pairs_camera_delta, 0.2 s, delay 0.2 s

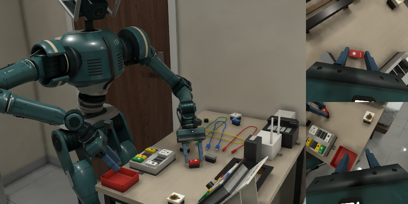R -127 210 1175, 62 73 29, 7 32 -94, 50. L 162 226 1361, 10 96 -25, -99 9 -7, 47. Base. Camera 691, -6 -95 -32

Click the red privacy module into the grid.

L: position x=+0 y=+0 z=+0 grip=-13 | base forward=+0 left=+0 turn_left=+0.0
